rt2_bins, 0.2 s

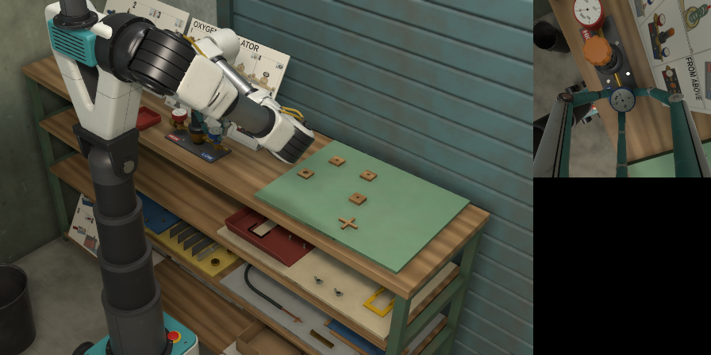R 421 54 931, 1 14 -99, 59 -80 -10, 43, tips 0 -27 199, 25 15 199, -24 13 198. Base. Camera -761 -1120 1971, 62 52 -59, 64 -77 1

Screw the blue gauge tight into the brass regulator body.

0 128 127 128 127 129 119 214 128 128 128 129 128 128 129 128 128 128 128 128
